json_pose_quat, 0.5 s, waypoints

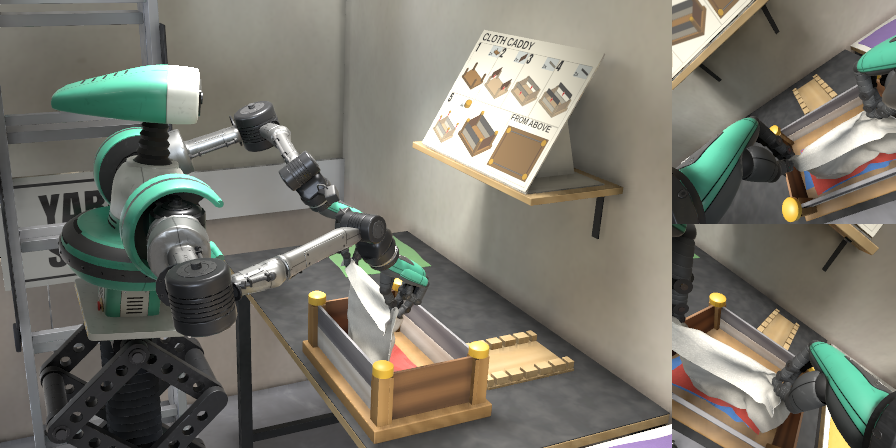R 428 -356 1004, -2 12 -99, 100 7 -1, 0, tips 18 41 122, 24 47 125, 6 44 123, -10 43 56, -22 42 51. L 403 -192 1045, 1 -5 -100, -100 -8 0, 0, tips 14 -39 125, 24 -49 125, 7 -51 127, -10 -43 56, -22 -42 51. Base. Camera -215 -1569 1660, 37 87 -34, 92 -38 2
{"right": {"position": [0.428, -0.356, 1.004], "rotation": [0.048, -0.680, -0.731, -0.039], "gripper": 0.000, "thumb": [0.018, 0.041, 0.122], "index": [0.024, 0.047, 0.125], "middle": [0.006, 0.044, 0.123], "ring": [-0.010, 0.043, 0.056], "little": [-0.022, 0.042, 0.051]}, "left": {"position": [0.403, -0.192, 1.045], "rotation": [0.017, 0.734, -0.679, 0.022], "gripper": 0.000, "thumb": [0.014, -0.039, 0.125], "index": [0.024, -0.049, 0.125], "middle": [0.007, -0.051, 0.127], "ring": [-0.010, -0.043, 0.056], "little": [-0.022, -0.042, 0.051]}, "base": [0.000, 0.000, 0.000]}

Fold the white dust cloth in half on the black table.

{"right": {"position": [0.443, -0.357, 0.988], "rotation": [0.048, -0.681, -0.729, -0.039], "thumb": [0.020, 0.071, 0.105], "index": [0.017, 0.029, 0.115], "middle": [0.004, 0.030, 0.113], "little": [-0.021, 0.041, 0.051]}, "left": {"position": [0.419, -0.191, 1.028], "rotation": [0.018, 0.732, -0.680, 0.024], "thumb": [0.020, -0.083, 0.100], "index": [0.017, -0.029, 0.115], "middle": [0.003, -0.029, 0.112], "ring": [-0.010, -0.042, 0.056], "little": [-0.021, -0.042, 0.051]}, "base": [0.000, 0.000, 0.001]}
